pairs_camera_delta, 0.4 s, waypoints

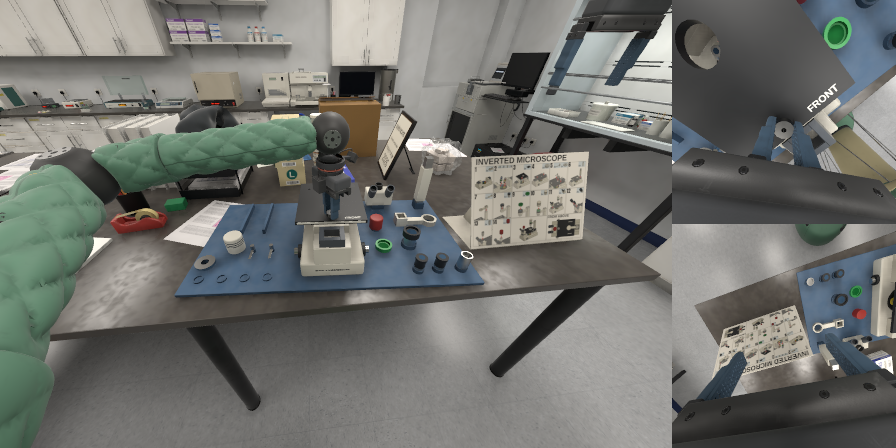R 508 -295 455, 0 80 60, -100 2 -2, 110. L -13 -33 620, 0 80 60, 58 49 -65, 23. Base. Head -1 36. Camera 1416, 0 -80 -60

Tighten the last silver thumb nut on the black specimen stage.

R: position x=+0 y=+0 z=+0 | L: position x=+0 y=-1 z=+0 rotation rx=-0.1 ry=-0.1 rz=+0.0 grip=+13 | base forward=+0 left=+0 turn_left=+0.0
